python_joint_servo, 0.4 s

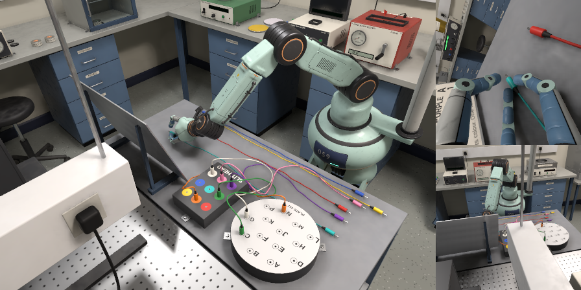R joints 26 43 90 -85 48 -46, 466 -461 22, -1 -86 -51, 0 51 -86, 23, tips 0 -23 146, 15 9 146, -15 9 147. Torso joints 232. Base. Camera 1043 399 766, -53 -57 -63, -70 71 -4
arm.servo_j([0.452, 0.746, 1.579, -1.484, 0.840, -0.811])
arm.gripper.move(0.023)
arm.move_thumb(0.000, -0.023, 0.146)
arm.move_index(0.015, 0.009, 0.146)
arm.move_middle(-0.015, 0.009, 0.147)
torso.move(0.232)
base.move(0.000, 0.000, 0.000)

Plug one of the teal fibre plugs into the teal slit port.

arm.servo_j([0.455, 0.765, 1.573, -1.500, 0.836, -0.793])
arm.move_index(0.015, 0.010, 0.147)
arm.move_middle(-0.015, 0.011, 0.147)
